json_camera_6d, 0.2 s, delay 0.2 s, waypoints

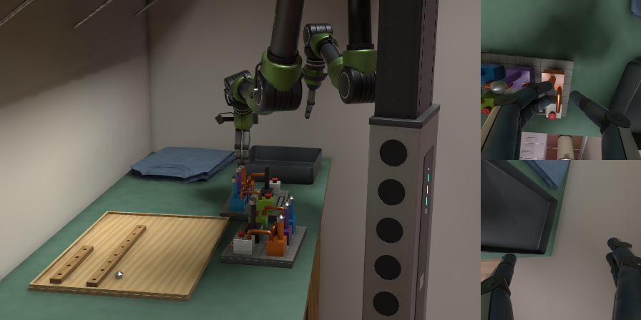R 203 -212 2374, -21 47 86, -19 -88 44, 126, tips 0 -75 146, 12 74 147, -12 74 147. L 12 -10 2181, 1 97 24, 16 -24 96, 24, tips 0 21 145, 12 -21 147, -12 -20 147. Base. Camera 1481, 0 -97 -25
{"right": {"position": [0.203, -0.212, 2.374], "rotation": [-0.961, 0.070, -0.269, -0.186, -0.879, 0.438], "gripper": 0.126, "thumb": [0.000, -0.075, 0.146], "index": [0.012, 0.074, 0.147], "middle": [-0.012, 0.074, 0.147]}, "left": {"position": [0.012, -0.010, 2.181], "rotation": [-0.987, -0.034, 0.159, 0.163, -0.242, 0.957], "gripper": 0.024, "thumb": [0.000, 0.021, 0.145], "index": [0.012, -0.021, 0.147], "middle": [-0.012, -0.020, 0.147]}, "base": [0.000, 0.000, 0.000]}

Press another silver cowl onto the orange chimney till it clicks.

{"right": {"position": [0.202, -0.212, 2.374], "rotation": [-0.960, 0.075, -0.271, -0.191, -0.882, 0.432], "gripper": 0.126, "thumb": [0.000, -0.075, 0.146], "index": [0.012, 0.074, 0.147], "middle": [-0.012, 0.074, 0.147]}, "left": {"position": [-0.007, -0.037, 2.131], "rotation": [-0.987, -0.031, 0.159, 0.162, -0.244, 0.956], "gripper": 0.030, "thumb": [0.000, 0.023, 0.146], "index": [0.012, -0.024, 0.148], "middle": [-0.012, -0.024, 0.148]}, "base": [0.001, 0.000, 0.000]}
